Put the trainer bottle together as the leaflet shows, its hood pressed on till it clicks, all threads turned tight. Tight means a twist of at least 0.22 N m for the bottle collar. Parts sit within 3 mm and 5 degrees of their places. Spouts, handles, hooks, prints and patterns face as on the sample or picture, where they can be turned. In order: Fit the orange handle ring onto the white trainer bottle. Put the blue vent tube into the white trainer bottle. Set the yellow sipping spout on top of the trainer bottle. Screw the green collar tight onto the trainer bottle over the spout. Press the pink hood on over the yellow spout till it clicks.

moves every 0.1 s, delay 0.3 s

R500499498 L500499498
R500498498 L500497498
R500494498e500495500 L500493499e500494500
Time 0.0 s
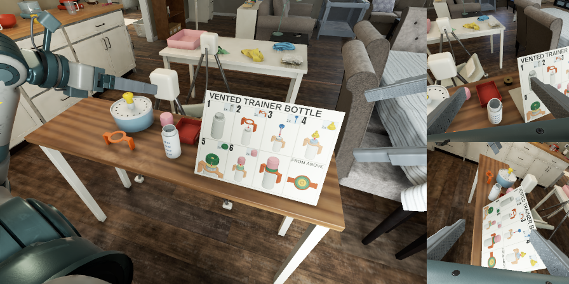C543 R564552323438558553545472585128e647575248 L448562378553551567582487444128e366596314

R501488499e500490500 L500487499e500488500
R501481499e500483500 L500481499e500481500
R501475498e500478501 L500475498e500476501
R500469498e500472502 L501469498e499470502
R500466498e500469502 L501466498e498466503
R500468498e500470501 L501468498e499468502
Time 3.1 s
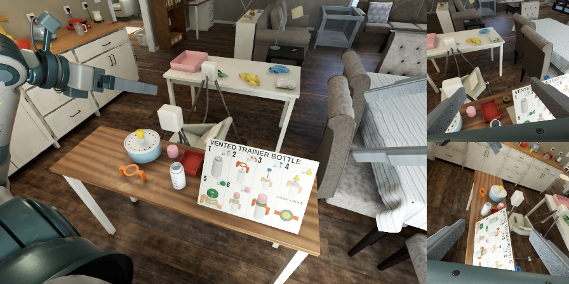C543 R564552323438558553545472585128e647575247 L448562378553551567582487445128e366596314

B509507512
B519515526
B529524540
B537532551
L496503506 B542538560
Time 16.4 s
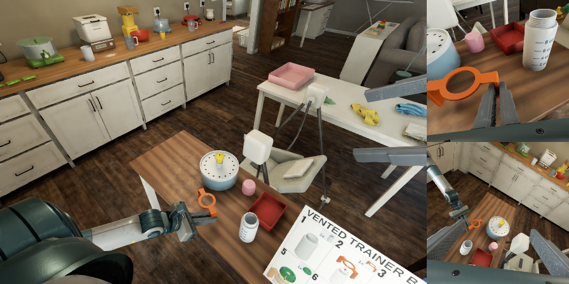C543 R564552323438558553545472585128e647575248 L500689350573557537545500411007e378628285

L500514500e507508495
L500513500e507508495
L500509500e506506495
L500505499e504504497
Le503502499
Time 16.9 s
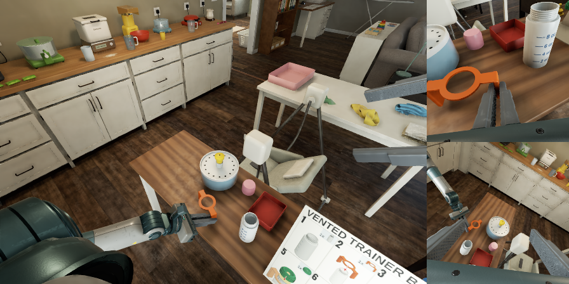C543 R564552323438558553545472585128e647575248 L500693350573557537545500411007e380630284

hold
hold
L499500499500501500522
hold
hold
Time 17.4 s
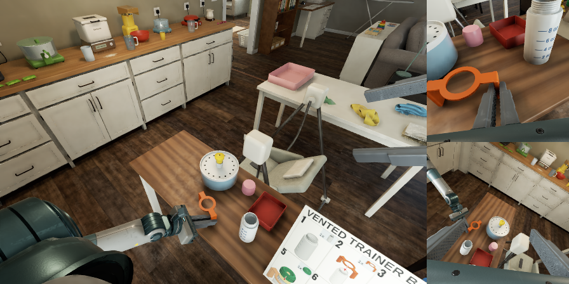C543 R564552323438558553545472585128e647575248 L500695350573557537545500411007e381631283

hold
L498497498e501502496
L494494495e497500491
L487488491e491495485
L478481487
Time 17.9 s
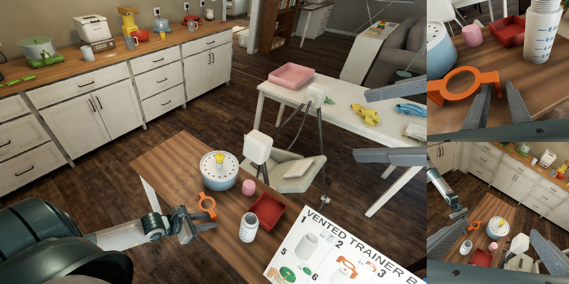C543 R564552323438558553545472585128e647575248 L500696350574557537545500411029e381631284

L475479487
L478481488
L486487492
L493492495
hold
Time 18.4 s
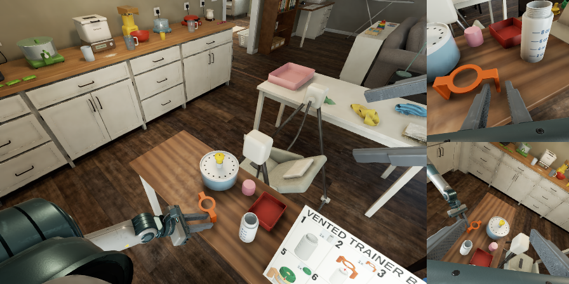C543 R564552323438558553545472585128e646575248 L494691347573557537545500411029e375627278

hold
hold
hold
L499497499500501502540
L499494499500504504540
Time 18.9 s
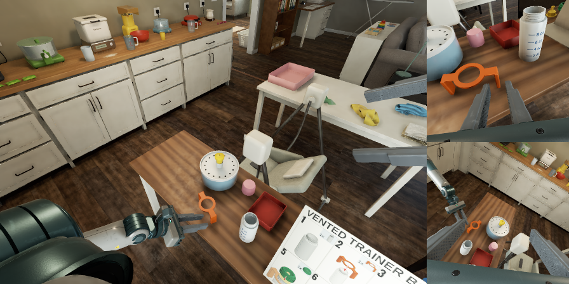C543 R564552323438558553545472585128e647576248 L490687345574557537545500411029e372623277

L500488500499508507540
L500484500499511510522
L500481503499514513500
L500481506499516515500
L500482510499517516500
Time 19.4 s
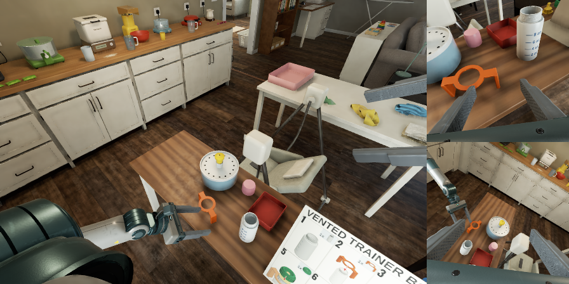C543 R564552323438558553545472585128e647576248 L490684345572562531538502408092e370620284

L500485512498517516500
L500488513498517516500
L499491513498517516500
L499493514499517516500
L499494516499516516500
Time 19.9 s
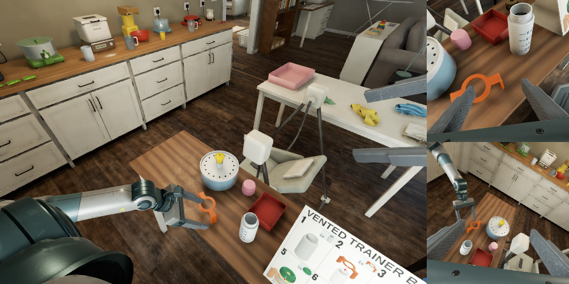C543 R564552323438558553545472585128e647575247 L490678349561578514514506401092e371609309

L499495518499516516500
L500496519498516516500
L500497520498516515500
L501497520498515514500
L500497516499512511500
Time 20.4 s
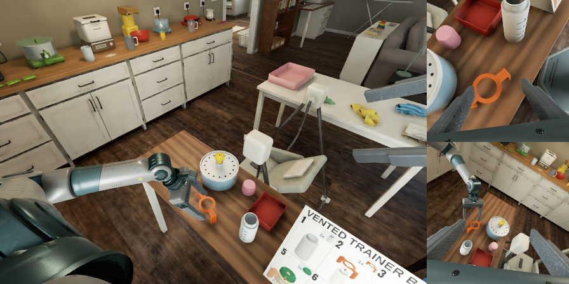C543 R564552323438558553545472585128e647575247 L490676357543590500489505401092e382607325

L501498511499509508500
L500498506
L500499502
hold
hold
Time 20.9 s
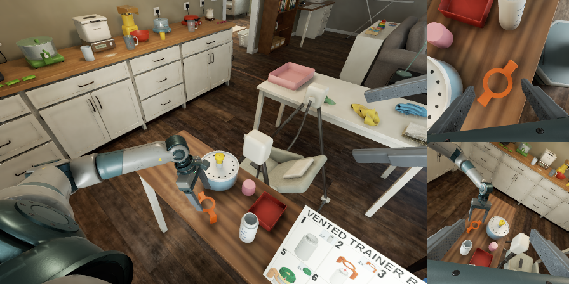C543 R564552323438558553545472585128e646575247 L490676363529595492472500404092e392608334

hold
L501505498
L502512498501499500500
L505524496
L507532496
L508531495
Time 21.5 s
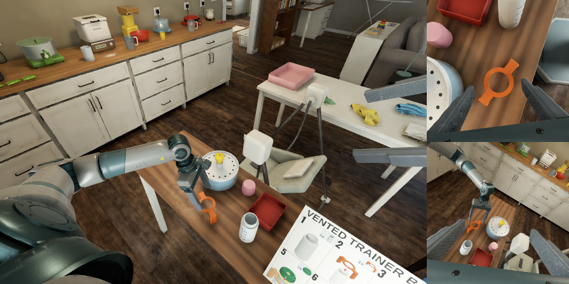C543 R564552323438558553545472585128e646575247 L490677363528596492472500404092e393609334

L507524497
L504514498
L502506498
hold
hold
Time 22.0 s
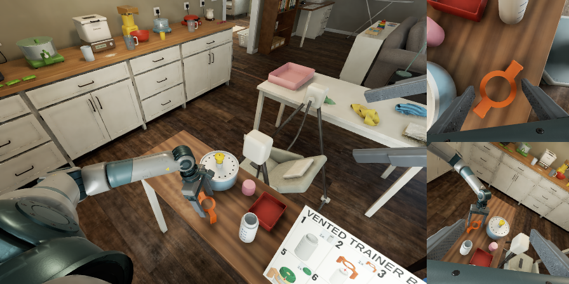C543 R564552323438558553545472585128e646575247 L493689362528596492473500404092e397615332

R505505496499501500460 L500499499500500500468
R512513494498502499460 L500498499
R523526489496504498460 L500492499
R534537485494506497460 L501483499
R542546481492507497500 L502467498
R546550479491508496500 L505452496500499500500
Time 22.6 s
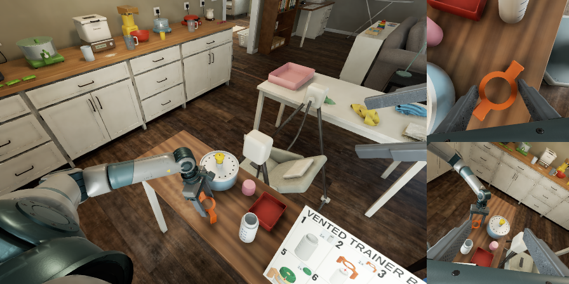C543 R566555322439559553546473584077e648577243 L493689362528596492473500404068e397615332

R547552479491508496500 L511442492
R547553479491508496500 L517438488
R547554479491508496500 L524439483
R548554479491509496500 L530443479
R548554479491509496500 L538452474
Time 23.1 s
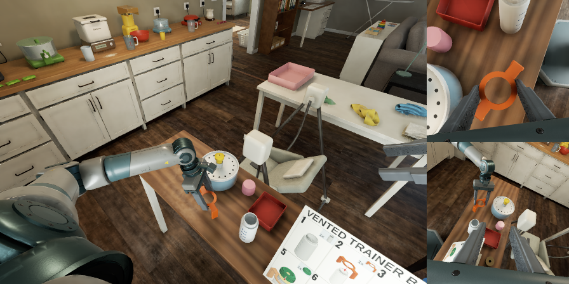C543 R584575315447568551554480582048e652585222 L495673361529596493474501404068e397610337

R547553479490509496500 L544462470
R547553479490508496500 L550475466500499500500
R547553479490508496500 L553488464
R547553479491508495500 L553501464
R547553479491509495500 L550508466
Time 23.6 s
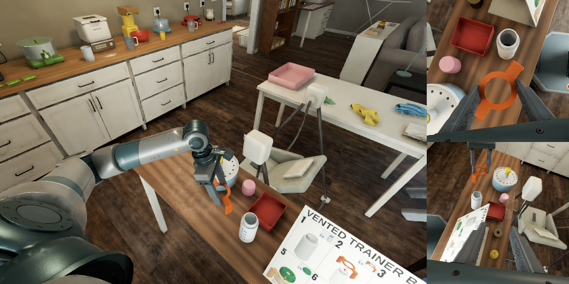C543 R604598307457577548563488577048e653588202 L510652351528596493474500404068e412611345

R546553478491509495500 L539510473
R546553478491508496500 L527509482
R546552479491508496500 L514505490
R546552479490508496500
R546552479490509495500
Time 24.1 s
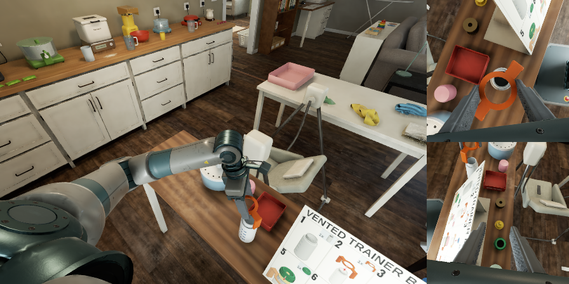C543 R624621298467585542571494570048e651588188 L530653338528596493475500403068e433620345

R546552479491509495500
R544551479491509495500
R542547480492508496500
R533537484493506496500
R523526489495504497500
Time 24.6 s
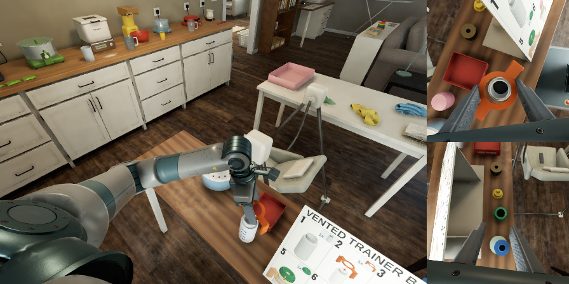C543 R644643290476591533579499561048e650590183 L533654336528596493474501403068e435620345

R512514494
hold
hold
hold
hold
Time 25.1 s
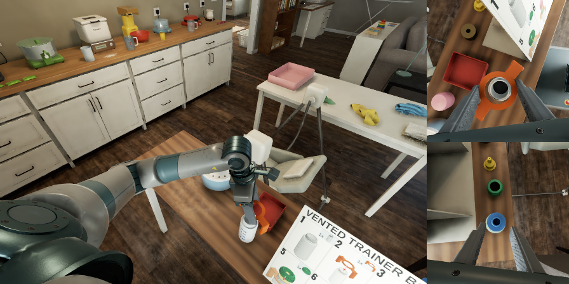C543 R656656285481594527583500556048e649592183 L533654336528596493475500403068e434620345

hold
hold
R498497499 L498500500
L497500500
R498497499
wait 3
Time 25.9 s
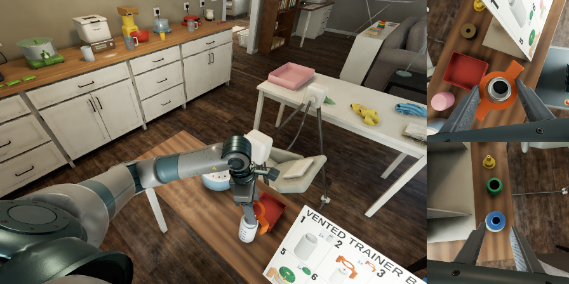C543 R656656284482595527583500555048e649591183 L533654337528596493475500403068e434620345

R494502503 L498505500
R491508506 L497513500
R487519509 L496526500e493511489
R487528510 L496535500
R489528509 L497535500
R493522507 L498529500
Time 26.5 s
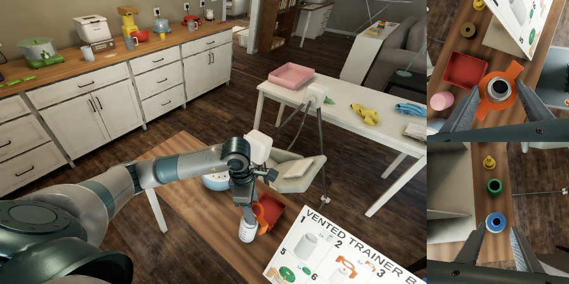C543 R654658286482595527583500555048e649593184 L532657337528596493474500403068e433622343

R496513504 L498521499
L498516499
L498513499
L499511500
L499507500
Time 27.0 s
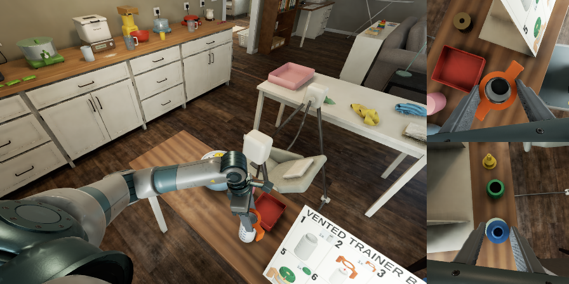C543 R651668289482595527583500556048e647598187 L532670337528596493474500403068e430626339

hold
hold
hold
R499498500500500500467 L499500500500500500523
hold
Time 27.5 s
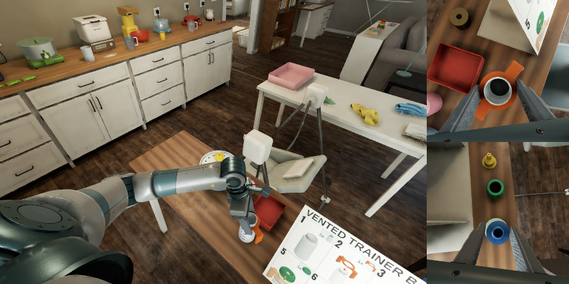C543 R651668289482595527583500555048e647598187 L532673337528596493475500403068e429627338

hold
R499499499
R499498499 L499498499
R499492499 L499492499
R499482500 L499483499
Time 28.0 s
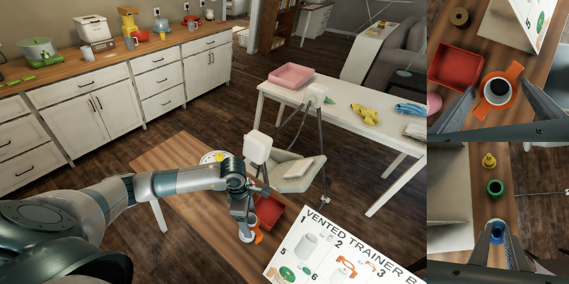C543 R651668289482595527583500556023e647598187 L532674337528596493475500403091e429627338

R499466500 L498471500498501497500
R497452502 L497464501496503493500
R487448511 L494469503494506488500
R474451522500498500500 L489481506492509484500
R462463534500496500500 L484497510491511482500
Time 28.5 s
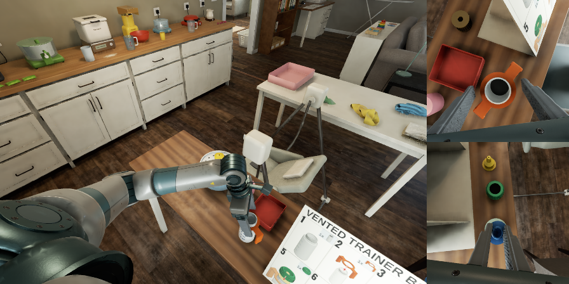C543 R651661289482595527583500555022e648595187 L532667337530595492474500403091e428624340

R455473542500494500500 L480508514491511481500
R451481546500494500500 L479518516491511480500
R450486547500494500500 L479524515491510480500e465503478
R450488547500495500500 L483529512491510480500
R450489547500495500500 L487531508491510480500
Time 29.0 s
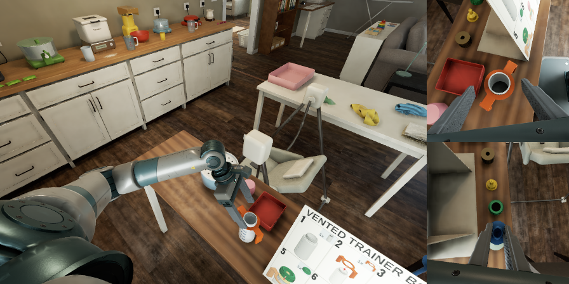C543 R639645301481595526581500559022e650596202 L527663340548584476460496408091e411620337

R450490548501496500500 L492532505492510480500
R450490548501496500500 L495531502493509482500
R450491547501496500500 L497525499494507486500
R450490547501496500500e475505561 L499518498496505490500
R448490545500495500500e472504560 L500510498498503494500
